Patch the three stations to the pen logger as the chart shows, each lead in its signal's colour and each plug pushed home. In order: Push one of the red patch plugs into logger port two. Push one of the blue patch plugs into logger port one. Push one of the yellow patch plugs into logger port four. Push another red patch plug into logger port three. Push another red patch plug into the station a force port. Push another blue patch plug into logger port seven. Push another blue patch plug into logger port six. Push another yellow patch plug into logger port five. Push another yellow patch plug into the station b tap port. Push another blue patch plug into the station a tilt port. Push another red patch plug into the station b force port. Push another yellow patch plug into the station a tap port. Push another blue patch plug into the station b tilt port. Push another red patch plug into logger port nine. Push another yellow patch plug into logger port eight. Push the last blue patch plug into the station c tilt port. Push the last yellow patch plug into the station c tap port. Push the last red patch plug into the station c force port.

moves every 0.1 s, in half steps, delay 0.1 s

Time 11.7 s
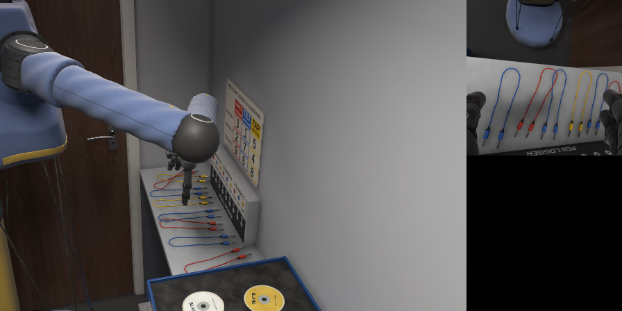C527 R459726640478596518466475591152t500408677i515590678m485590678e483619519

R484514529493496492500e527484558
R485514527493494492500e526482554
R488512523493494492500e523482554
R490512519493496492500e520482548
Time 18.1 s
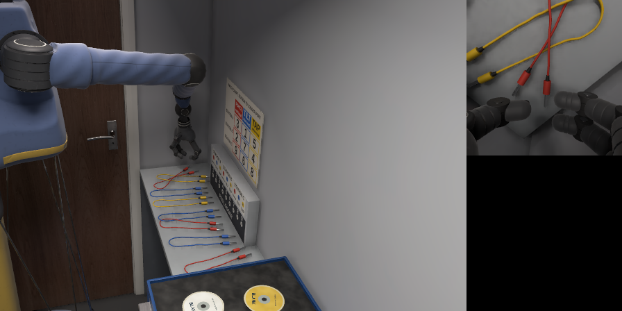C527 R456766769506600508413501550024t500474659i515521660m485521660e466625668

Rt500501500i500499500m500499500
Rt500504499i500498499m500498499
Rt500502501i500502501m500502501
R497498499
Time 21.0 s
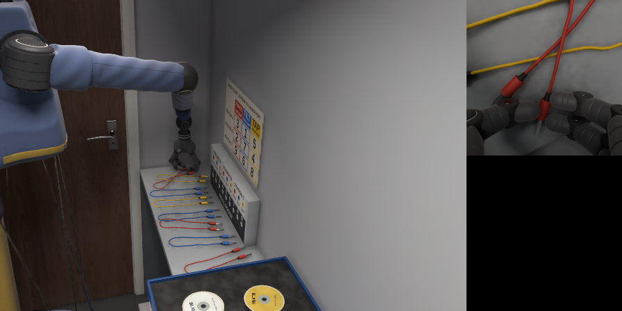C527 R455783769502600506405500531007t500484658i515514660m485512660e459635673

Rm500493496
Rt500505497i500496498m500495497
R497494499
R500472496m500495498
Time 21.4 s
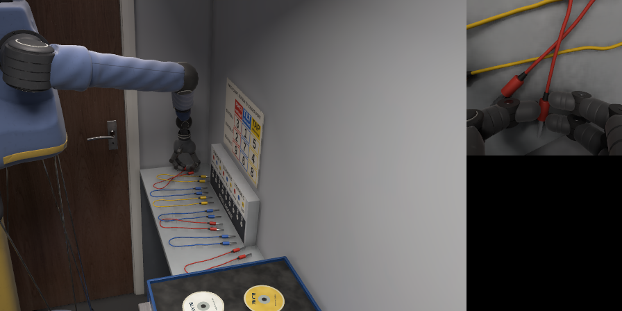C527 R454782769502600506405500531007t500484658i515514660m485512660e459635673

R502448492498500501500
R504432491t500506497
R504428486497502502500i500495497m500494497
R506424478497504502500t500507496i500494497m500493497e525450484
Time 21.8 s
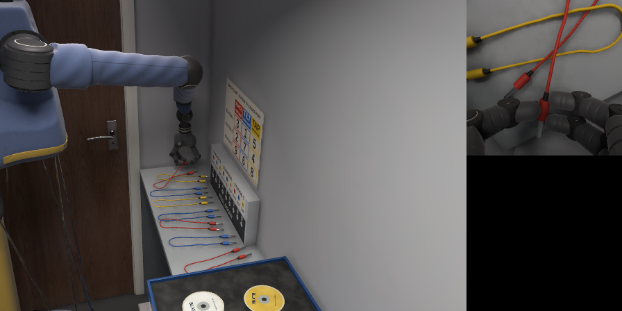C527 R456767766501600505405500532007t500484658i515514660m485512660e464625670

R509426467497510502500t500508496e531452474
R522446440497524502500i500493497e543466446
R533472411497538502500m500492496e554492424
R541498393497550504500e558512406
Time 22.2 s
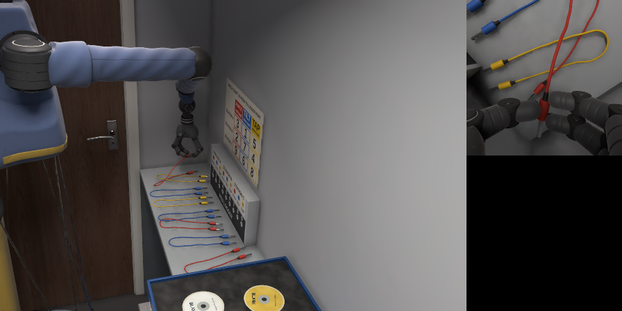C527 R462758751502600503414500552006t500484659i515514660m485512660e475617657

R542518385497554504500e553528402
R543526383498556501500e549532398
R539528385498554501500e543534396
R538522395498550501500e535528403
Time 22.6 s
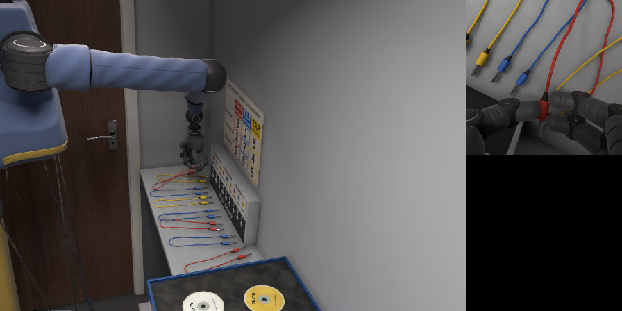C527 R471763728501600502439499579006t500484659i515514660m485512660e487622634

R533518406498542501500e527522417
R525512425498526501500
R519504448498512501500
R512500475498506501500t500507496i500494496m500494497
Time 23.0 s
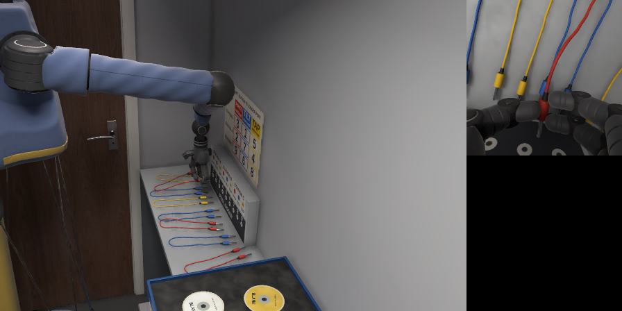C527 R477766711501600501458499591006t500484659i515514660m485512660e492625618

R510498497t500506497i500495497
R505498504
R502496503
R500496500
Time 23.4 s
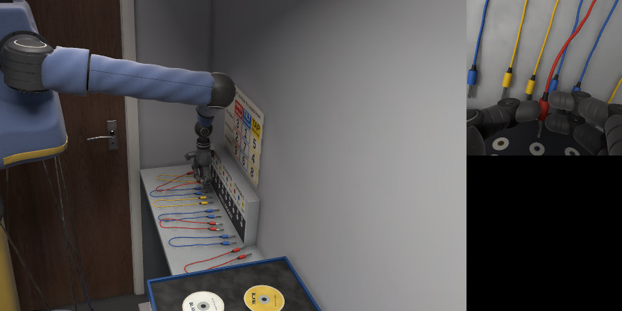C527 R480766711500600500459500591007t500484659i515514660m485512660e492625617

hold
hold
hold
hold
hold
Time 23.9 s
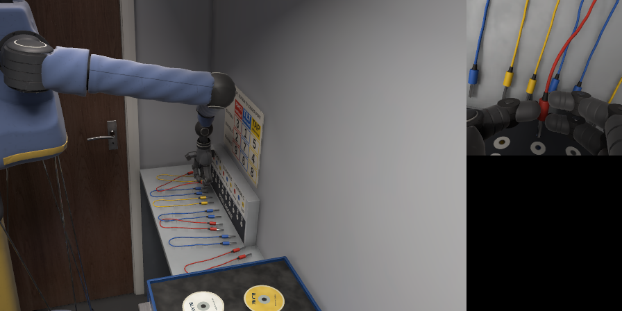C527 R480766711500600500459500591007t500484659i515514660m485512660e492625617

R497498502
hold
R497496502
hold
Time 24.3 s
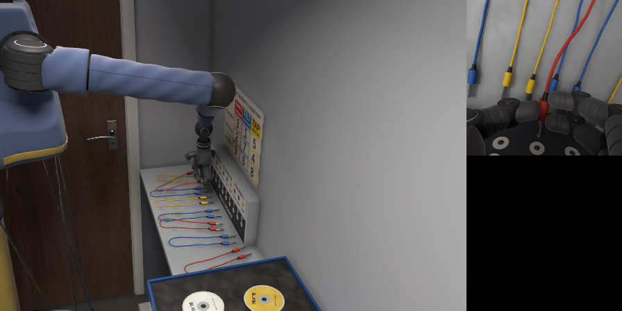C527 R479766711500600500459500591007t500484659i515514660m485512660e492625617

hold
hold
R507498505501502497500
R516496509
R518496508501502497500
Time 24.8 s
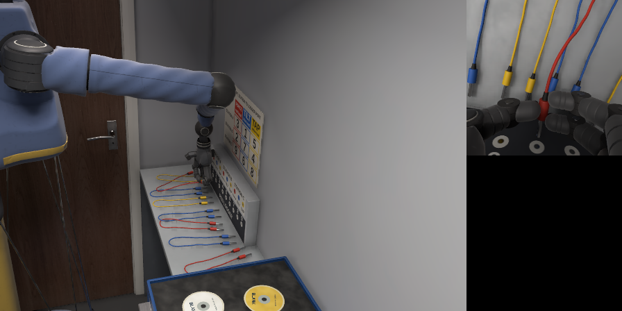C527 R481766712501600501460500592007t500484659i515514660m485512660e492625618

R515496506
R512498505
R515496506i500495496m500495498
R515496506501500497500
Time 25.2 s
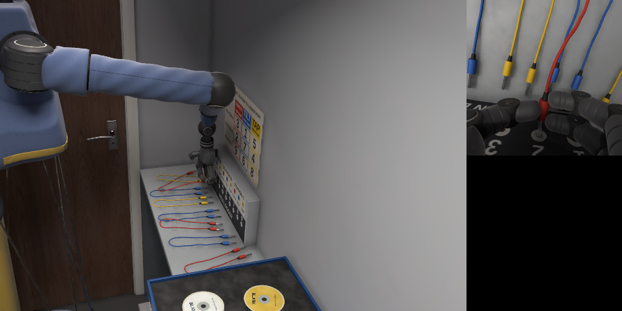C527 R485766713502600501460500592007t500484659i515514660m485512660e491625618

R512498505502500495500
R506498503i500494496
Ri500493496m500494497
Rt500508496m500493497
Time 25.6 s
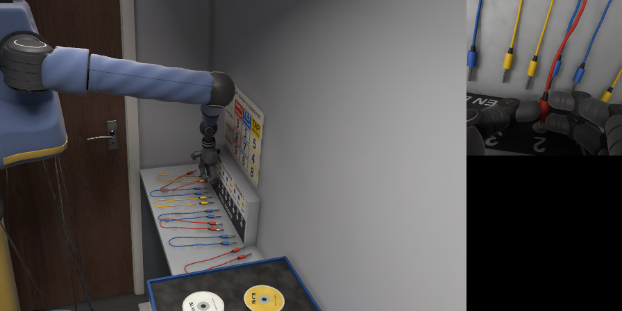C527 R487766714504600502460500592007t500484659i515514659m485512660e491625618

hold
hold
Rt500506497i500494497m500495498
Rt500502499i500498499m500498499
Rt500499500i500501500m500501500
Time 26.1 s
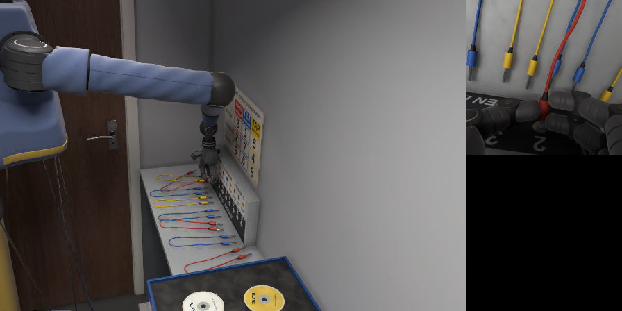C527 R487766714504600502460500592007t500484659i515514660m485512661e491625618

Rt500498500i500502500m500502500
Rt500496500i500504500m500504500
Rt500495500i500505500m500505500
Rt500497500m500506500
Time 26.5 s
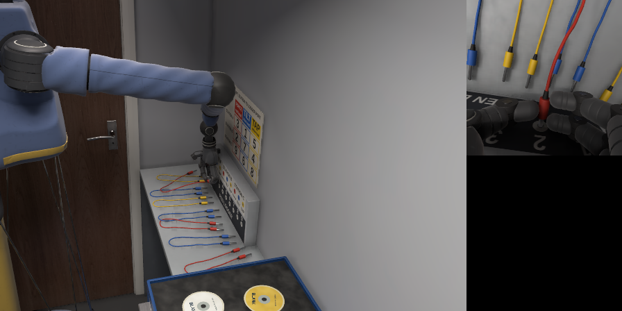C527 R487766714504600502460500592016t500479659i515518660m485516660e491625618

hold
hold
hold
R496498500
R486500499502506499500e499502503
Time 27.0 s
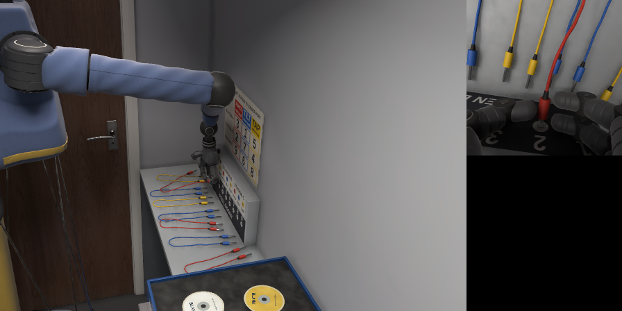C527 R487766714504600502460500592018t500479659i515519660m485520661e491625618

R475502496501512497500
R471502493501512497500
R472502495501510497500
R485500497501506497500
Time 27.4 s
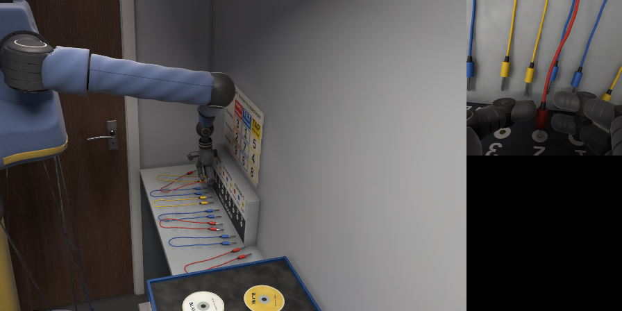C527 R482767713506600502468500595018t500479659i515519660m485520661e491626618

hold
R496498500
Rt500506500i500496501m500495500
Rt500507500
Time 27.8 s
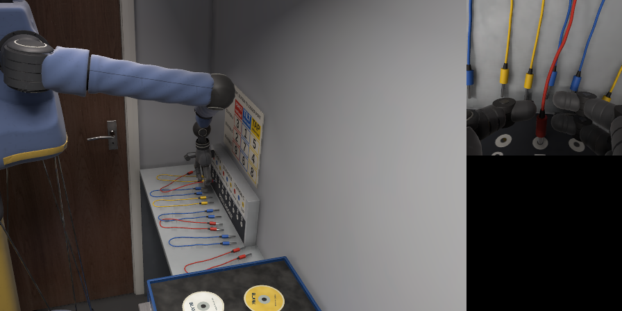C527 R481767713507600502469500595017t500480659i515519660m485519661e491626617

Ri500495500m500494500
Rt500504500i500494500m500494500
Rt500503500i500494500m500494500
Rt500498499i500495499m500499499
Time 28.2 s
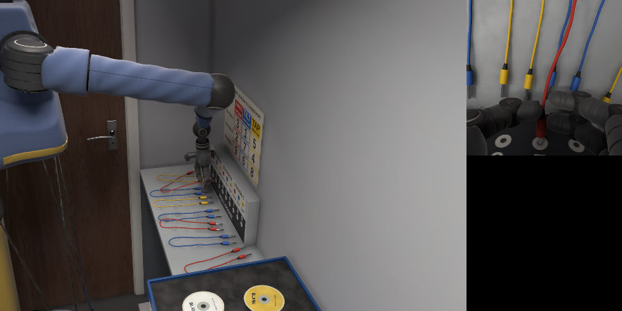C527 R481767713507600502469500595004t500486659i515512661m485513661e491626617

Rt500498499i500494499
Ri500495500
Ri500495500
Ri500495500
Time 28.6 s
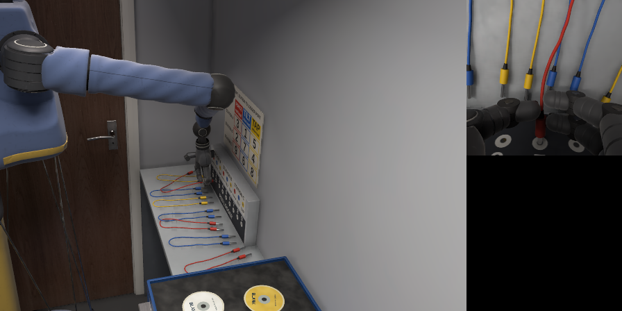C527 R481767713507600502469500595004t500484659i515507660m485513660e491626617

R498496501t500502499i500499499m500498499
R504496503t500504498i500499498m500497499
R509496504i500499498m500497499
R512496505t500503499
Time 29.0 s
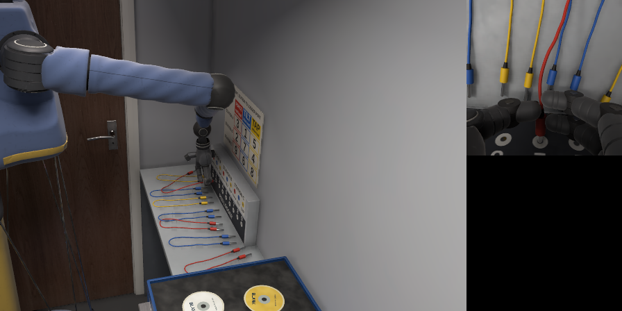C527 R483767713507600502469500595001t500486658i515506660m485512660e491626618

R513498507
R515498506
R520498507
R523498508
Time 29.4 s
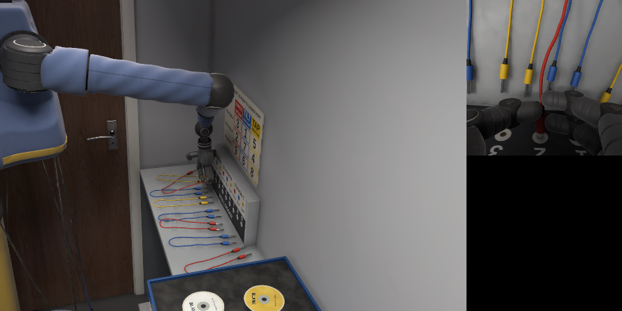C527 R484766714507600502469500595000t500486658i515506659m485512660e491626618

R523498508
hold
hold
R504498503
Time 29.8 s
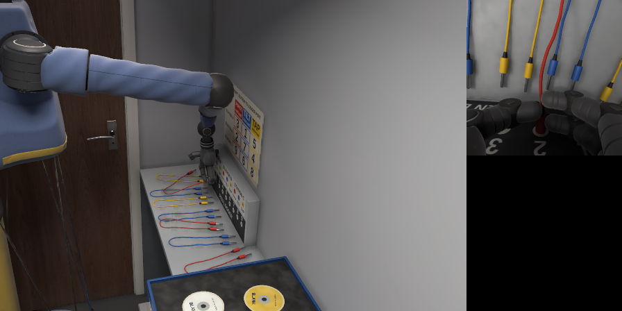C527 R486766714507600502469500595000t500486657i515506659m485512659e491626618

R498498501
R495498498
R492498498
R490498499t500499500i500503500m500501500
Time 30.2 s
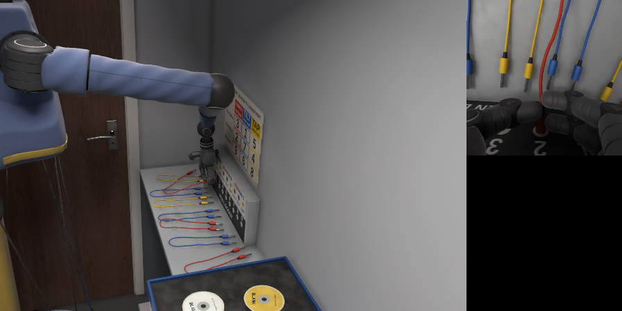C527 R486766714507600502469500595000t500486658i515506660m485512660e491626618

Rt500495500i500510500m500505500
Rt500492501i500514500m500508500
Rm500508501
Ri500507501
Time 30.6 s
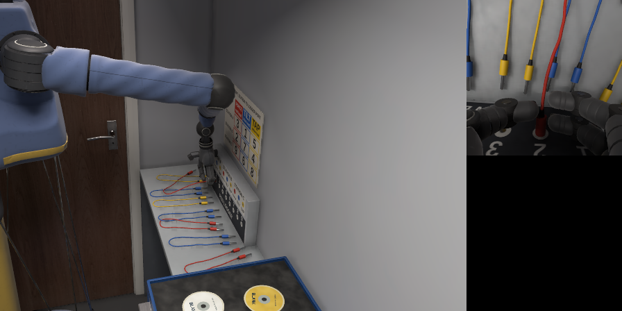C527 R485766714507600502469500595018t500479658i515519660m485519660e491627618

Rm500502500
hold
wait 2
R492480498
R486464499e504476500
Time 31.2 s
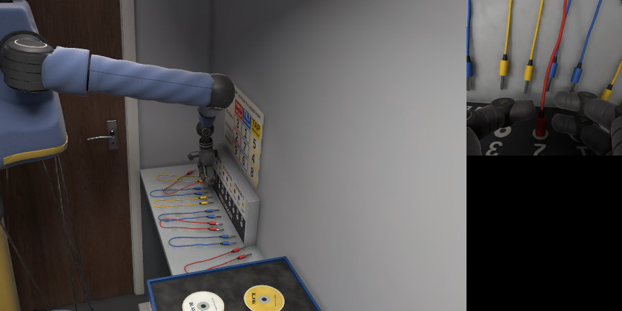C527 R484765714507600502469500595020t500478659i515520660m485520660e492626617

R483458511499502503500
R477462529498504505500
R466482542499512503500
R460504547499518498500
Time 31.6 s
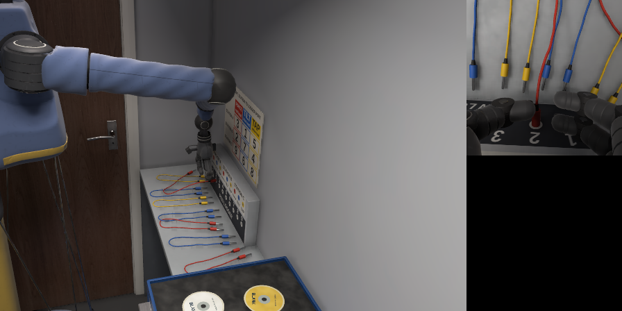C527 R480758719505600502473499596020t500478659i515520660m485520660e491623622

R461512542499516498500
R470508533501510497500
R484502516
R494498501500502500500
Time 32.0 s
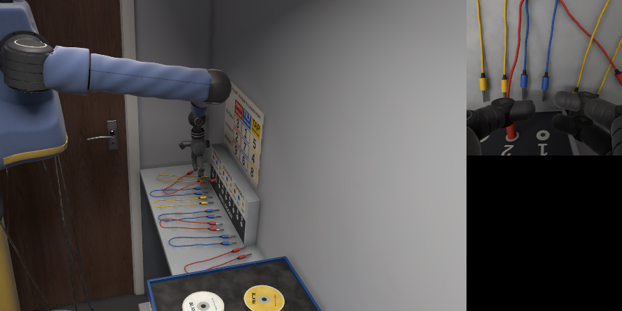C527 R474761726506600501481500598020t500478659i515520660m485520660e488626629

hold
hold
R496522505499492498500t500498500i500503500m500503500e493512508
R494546506499482498500e489520517
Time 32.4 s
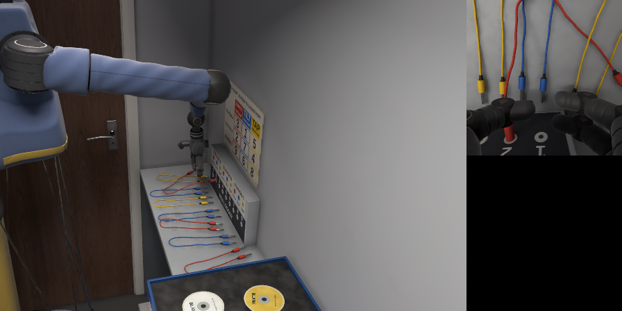C527 R474761725506600501481500598020t500478659i515521660m485520660e487627629

R494564506500478500500i500502500m500502500e486534517
R496570505500478500500e485540518
R497562504502484499500e485536515
R497544502502492499500e489530509
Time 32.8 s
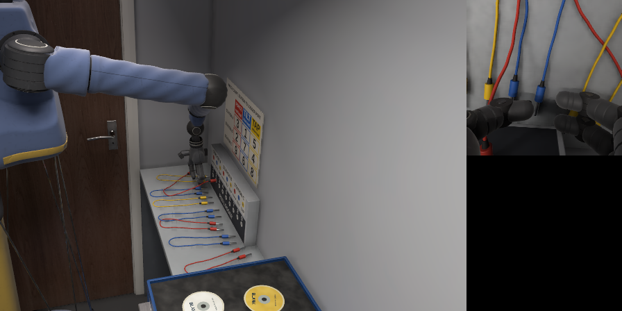C527 R473777727506600502465500594025t500476658i515523660m485523660e484634633

R497528499
R497522499t500499500
R498510501
hold
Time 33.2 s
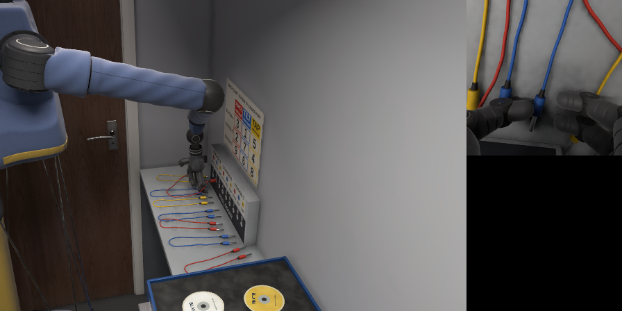C527 R473782727506600502464500593025t500476658i515523660m485523660e483637634

R497502502500494500500
R497502502500490500500
R497502504503488501500t500500501
R497502504503486501500
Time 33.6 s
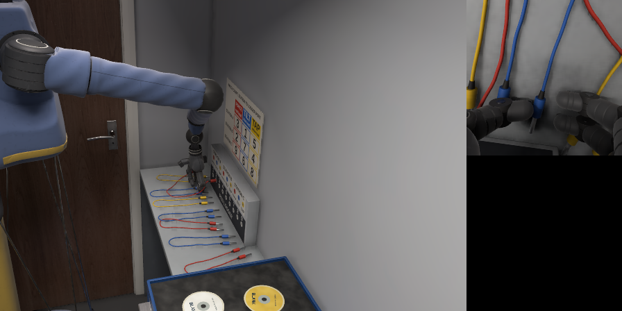C527 R473782727506600502459501591025t500476658i515523660m485523660e483637635

R496504505501486502500
R495506507501486502500t500499501
R493508508501488502500
R493508508501488502500t500499501
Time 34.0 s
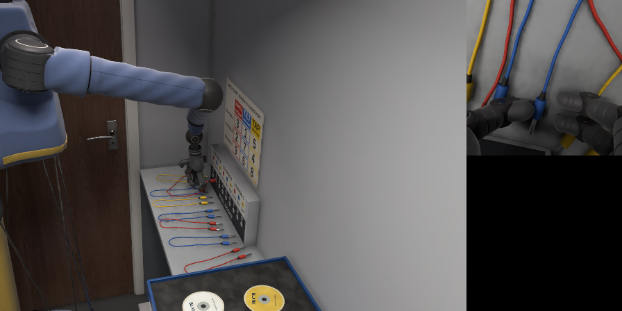C527 R472783728506600502451501587025t500475659i515523660m485523660e482637637

R494506506
Rt500505500i500497501m500496500
Ri500497501m500495500
R496502500500498500500t500505500i500497501
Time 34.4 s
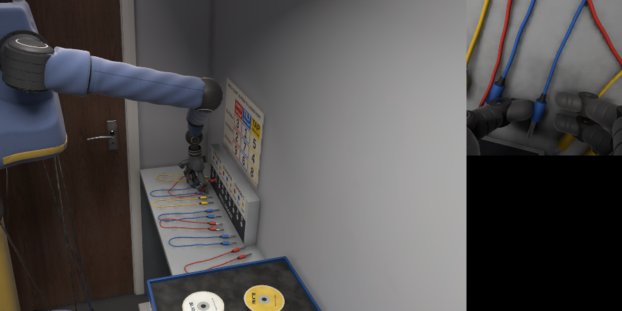C527 R472784729505600503448500585021t500477659i515520659m485521660e482637637

R497496499t500504500i500497501m500495500
R497492499i500497501m500495500
R498492501t500503500i500496501m500495500
Rt500504500i500496500m500495500
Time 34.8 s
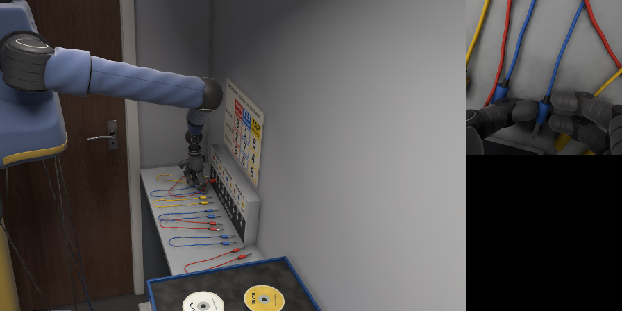C527 R472783729506600503447500585012t500481659i515516660m485515660e482636637

Rt500504500i500495500m500495500
Rt500504500i500495500m500495500
Rt500502498i500499499m500498499
Rt500504497i500497498m500497498
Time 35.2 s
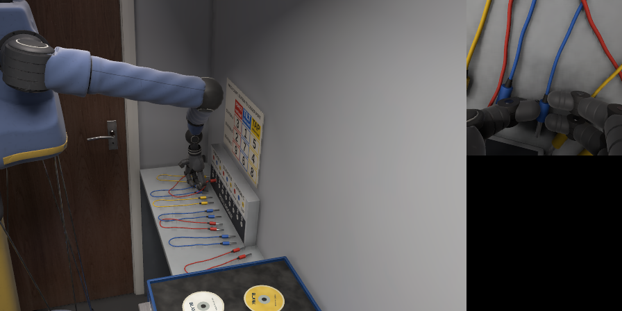C527 R472783729506600503447500585006t500484660i515512661m485512661e482636637

Rm500496498
Rt500505498i500496499
hold
R495484498
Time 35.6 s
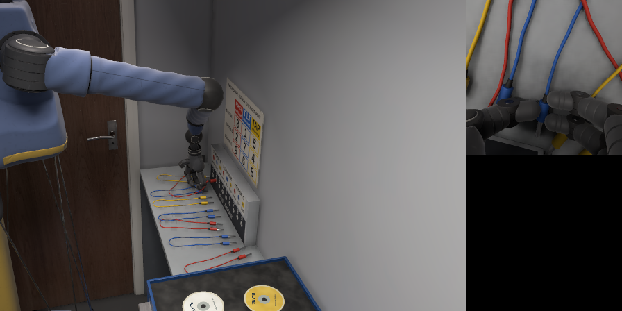C527 R472783729506600503447500585006t500484659i515512660m485512661e482636637

R491460496t500506497i500496498m500495497e508476498
R488438495499500503500e513458495
R485424494497500504500t500507496i500495498m500493497
R481416490497502504500
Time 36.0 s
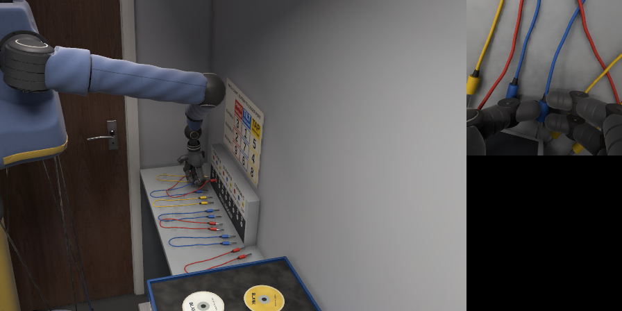C527 R470773728505600503447500585005t500484659i515511660m485512661e485628635

R476406490497504504500t500508495i500495497m500493496
R472398486497506504500e515444482
R465392483497508504500t500509495i500494497m500492496e514436483
R463388482497508504500
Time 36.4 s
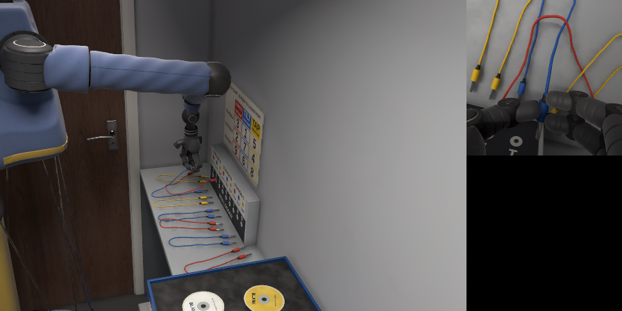C527 R465753725503600502450499587005t500484659i515511660m485512661e489615629

R460384481497508504500
R465388483496510505500e508438486
R469384485496510505500
R478382489496508505500
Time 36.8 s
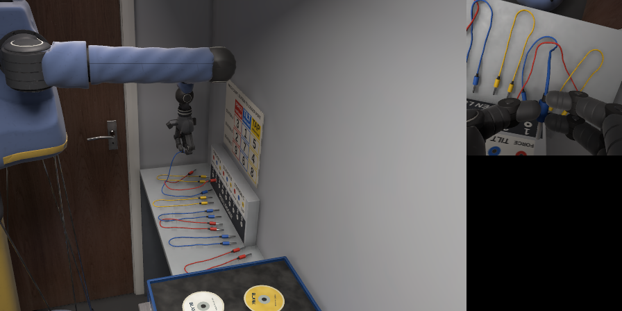C527 R457725720501600501457499590005t500484659i515511660m485512661e492601624

R486378492495510507500e501436486
R496378497494510510500e499434487
R506380503493510513500e498436488
R513382507493510513500e496440489
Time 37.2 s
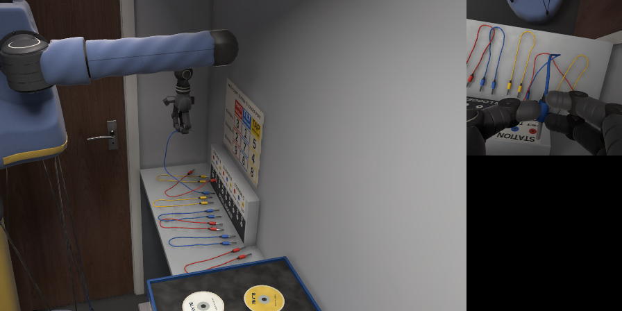C527 R456702719496600499462499593005t500484659i515511660m485512661e492586620

R514384508495510512500e494442490
R511388508496508509500e487420493
R507396505497504506500e474384498
R503404505497502504500e464374501
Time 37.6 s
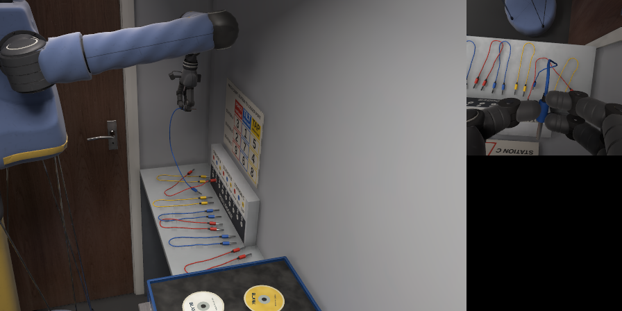C527 R459678720489599497468499595005t500484659i515511660m485512661e489566618

R497410504499502503500e459378500
R497426502e460398497
R498440501e471432498
R498462501e486470499
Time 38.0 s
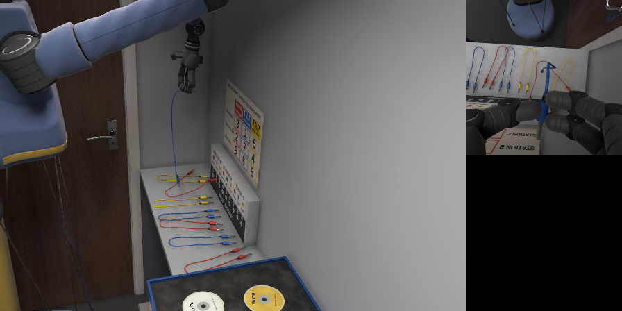C527 R459659720488599496469500595005t500484659i515511660m485512661e480544617

hold
R498498501
R497498502
hold
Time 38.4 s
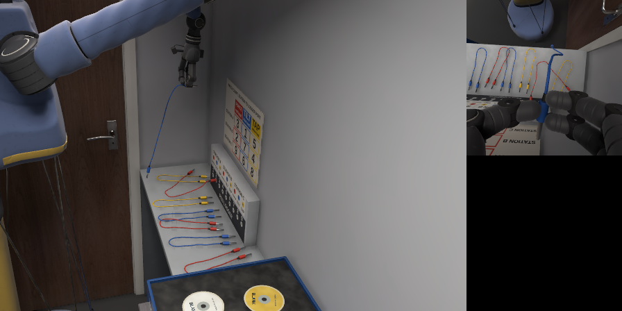C527 R460657720487599496469500595005t500484659i515511660m485512661e480542617

hold
hold
R494498501
hold
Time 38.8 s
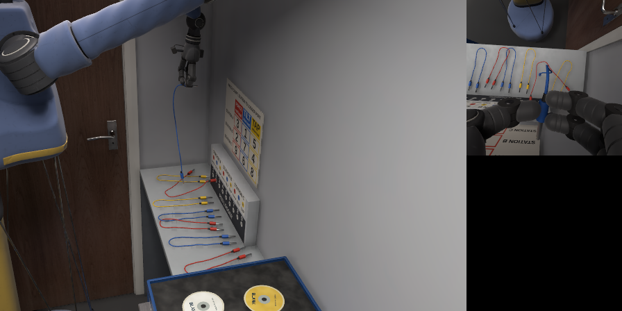C527 R459657720487599496469500595005t500484659i515511660m485512661e480542617

R496498500
hold
hold
hold
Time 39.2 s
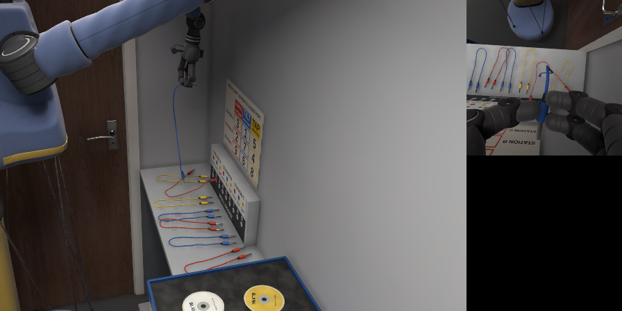C527 R459657720487599496469500595005t500484659i515511660m485512661e480542617

hold
hold
hold
hold
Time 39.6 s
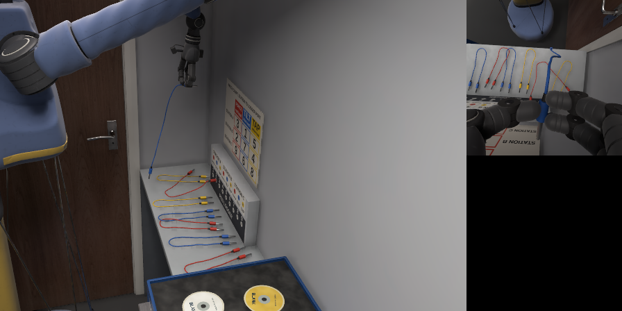C527 R459657720487599496469500595005t500484659i515511660m485512661e480542617

hold
hold
hold
hold
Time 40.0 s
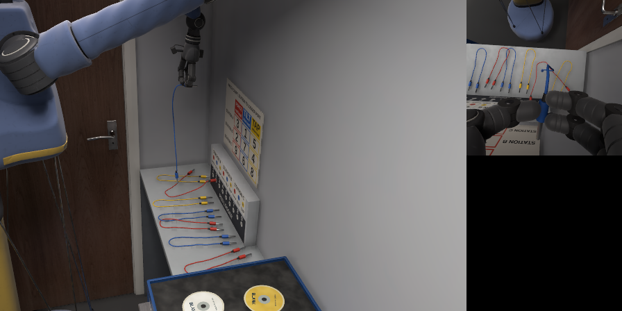C527 R459657720487599496469500595005t500484659i515511660m485512661e480542617

hold
hold
hold
hold
